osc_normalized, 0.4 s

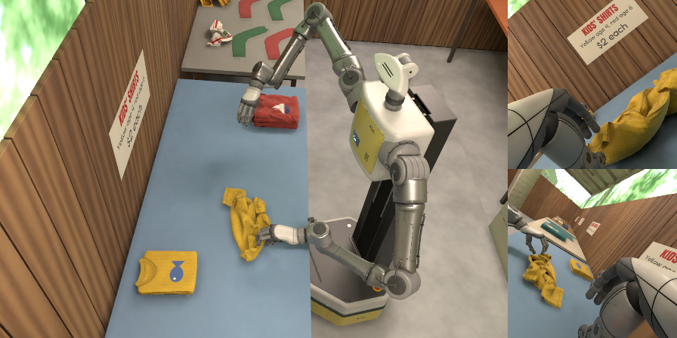R 494 -360 221, 26 34 -90, 54 73 43, 39, tips 14 23 134, 25 78 135, 6 79 135, -12 79 132. L 540 156 49, 58 -17 -80, -76 24 -61, 28, tips 15 -28 134, 25 -73 135, 6 -73 135, -12 -73 131. Base. Camera 877 1109 1590, -19 -64 -74, -97 23 4

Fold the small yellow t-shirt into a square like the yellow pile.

[0.000, -0.002, -0.001, 0.000, 0.000, 0.000, 0.25, 0.000, 0.000, 0.000, 0.000, 0.000, 0.000, 0.000, 0.000, 0.000, 0.000, 0.000, 0.000, 0.084, -0.028, -0.049, 0.013, 0.056, -0.002, 0.44, 0.000, 0.000, 0.000, 0.000, 0.000, 0.000, 0.000, 0.000, 0.000, 0.000, 0.000, 0.000, 0.000, 0.000, 0.000]
